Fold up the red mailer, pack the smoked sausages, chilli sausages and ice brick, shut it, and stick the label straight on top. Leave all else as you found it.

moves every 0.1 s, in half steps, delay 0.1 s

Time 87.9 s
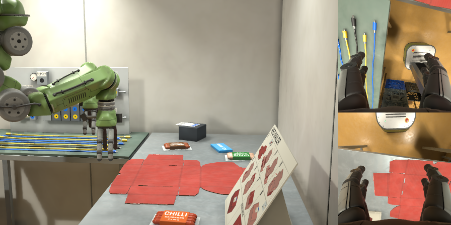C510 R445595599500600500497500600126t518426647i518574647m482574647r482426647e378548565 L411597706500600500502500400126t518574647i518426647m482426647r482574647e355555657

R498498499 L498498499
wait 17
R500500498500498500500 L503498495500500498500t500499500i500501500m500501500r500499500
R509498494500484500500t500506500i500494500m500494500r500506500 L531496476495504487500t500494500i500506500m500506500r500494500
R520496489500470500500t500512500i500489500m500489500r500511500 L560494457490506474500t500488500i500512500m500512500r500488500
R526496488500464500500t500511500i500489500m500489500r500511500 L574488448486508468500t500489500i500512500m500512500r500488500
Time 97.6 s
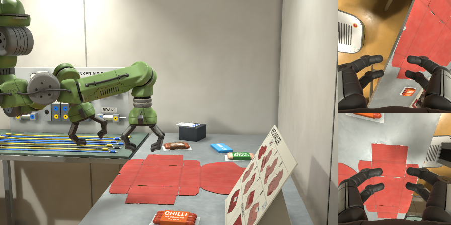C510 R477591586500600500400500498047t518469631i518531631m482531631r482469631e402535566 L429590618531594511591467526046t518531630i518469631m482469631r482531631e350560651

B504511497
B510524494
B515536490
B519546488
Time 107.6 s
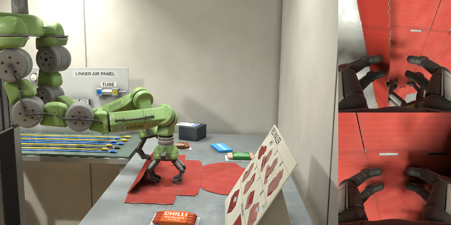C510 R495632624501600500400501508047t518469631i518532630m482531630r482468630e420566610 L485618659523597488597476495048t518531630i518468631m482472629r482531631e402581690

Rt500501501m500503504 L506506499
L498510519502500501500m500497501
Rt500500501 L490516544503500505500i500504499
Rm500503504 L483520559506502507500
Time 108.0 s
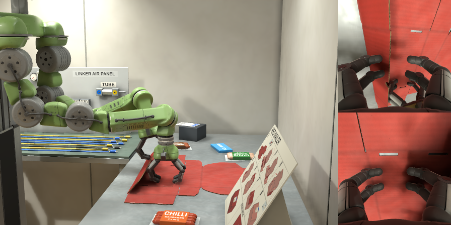C510 R495632624501600500400501508047t518469631i518532630m482531630r482468631e420566610 L484619660523597489597476495047t518531630i518468631m482470630r482531631e401582690

L482520562506502507500
L482520562506502507500i500502500
L484520561506502509500
L484520561506502509500
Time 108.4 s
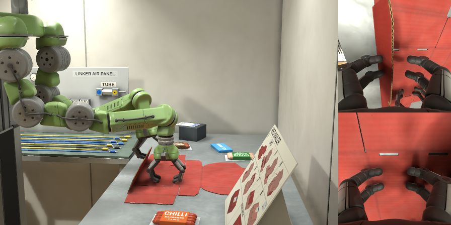C510 R495632624501600500400501508047t518469631i518532630m482531630r482468631e420566610 L479622675518598492598482493046t518531630i518469630m482469631r482531631e396582695

L482518562506502509500
L482516562508502506500i500500501
Rm500504504 L483516559508502506500
Rr500498501 L491514556506506509500i500498500
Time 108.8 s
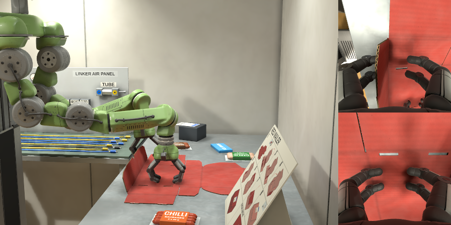C510 R496632624501600500400501508047t518469631i518532630m482532630r482468631e420566610 L474625686513599496599486491045t518531630i518471630m482468631r482531631e393582697

L503508547506514507500
L524498525505524505500
L544488504503532503500i500499500
Rt499499501 L553482488500536502500
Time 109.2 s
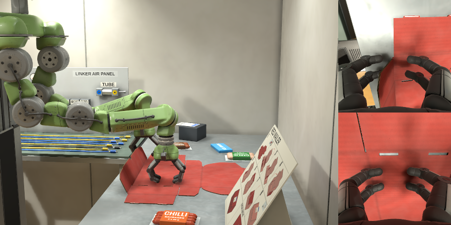C510 R496632624501600500400501508047t518469631i518532630m482532630r482468631e420565610 L475626696509600498597491477046t518531630i518469630m482469631r482531631e397579699

L552482475498536500500
L547482466496536499500
L542482459494536499500m500501499
L534484453494536499500
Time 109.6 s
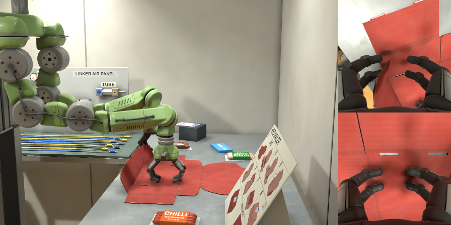C510 R496632624501600500400501508047t518469631i518532630m482532630r482469630e420565610 L484622692507600495589491455047t518531630i518469630m482467631r482531631e405576698

L526486446494538499500m500502499
Ri500501505 L517490441494538501500
Rt501499502 L508492438494536501500
L498494439494536499500m500503499
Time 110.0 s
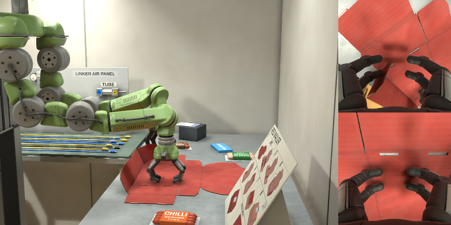C510 R496632624501600500400501508047t518469631i518532630m482532630r482469630e420565610 L489619681505599489572489432047t518531630i518469630m482467631r482531631e412572695

Rr500498502 L488496439493536497500
L478502442493536497500
Rt500498502i500500505m500504505 L473508445494536499500m500502499
L466514451494536499500
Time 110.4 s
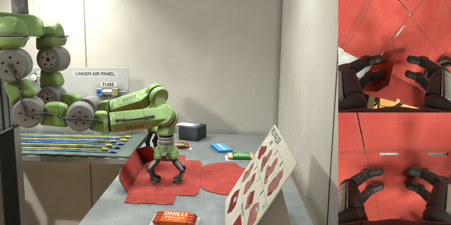C510 R496632624501600500400501508047t519470631i518532630m482532630r482469630e420565610 L486617668503599484551484415047t518531630i518469630m482469630r482531631e411572692

L461516456493536497500
L456522463495536497500
Rt500497501 L454526470497536497500
L469520483500524498500
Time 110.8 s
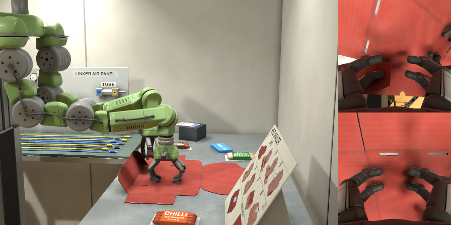C510 R496632624501600500400501508047t518469631i518532630m482532630r482468631e420565610 L477620658500598479525480405047t518531630i518469630m482470630r482531631e405574691

L490510492m500500501
hold
Rm500505504
Lm500499501
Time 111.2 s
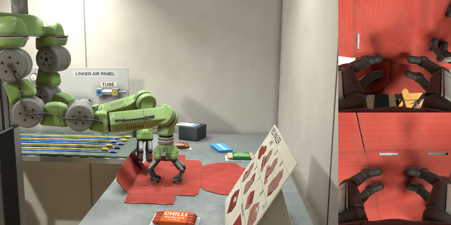C510 R495632624501600500400501508047t518469631i518532630m482531630r482468631e420565610 L473622656499598479515480403047t518531630i518469630m482470630r482531631e402575691

Rm500506504
hold
Lm500498501
hold
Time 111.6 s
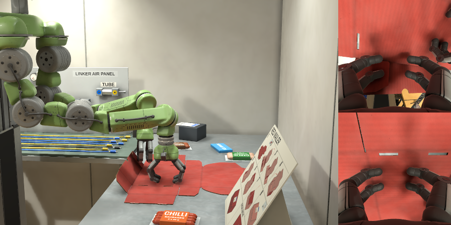C510 R495632624501600500400501508047t518469631i518532630m482531630r482468631e420565610 L473622656499598479515480403047t518531630i518469630m482470630r482531631e402575691

hold
Rt500499501
L502504500m500498500
hold
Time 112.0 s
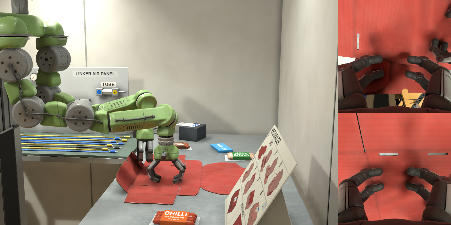C510 R495632624501600500400501508047t518469631i518532630m482531630r482468631e420565610 L472622656499598479515480403047t518531630i518469630m482469631r482531631e402575691

Rm500506505
hold
hold
Rm500507504 L529468510
L554434520498502500500
